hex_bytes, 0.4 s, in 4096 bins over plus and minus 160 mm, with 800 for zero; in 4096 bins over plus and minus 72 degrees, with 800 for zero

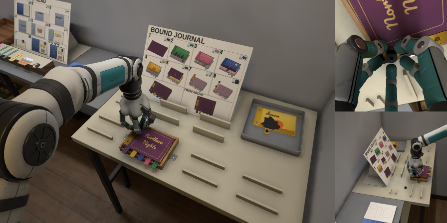R -128 650 564, 0 100 0, -97 1 25, 28, tips 0 -22 147, 21 -7 146, 13 17 146, -13 18 147, -21 -7 146. Base. Camera 703, -2 72 70, 100 3 0

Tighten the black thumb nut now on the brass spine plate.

7FC7FD7FB7F67FE306E6A8008578007AE81880A7DF7D580C82B7B980183B81380D800800800
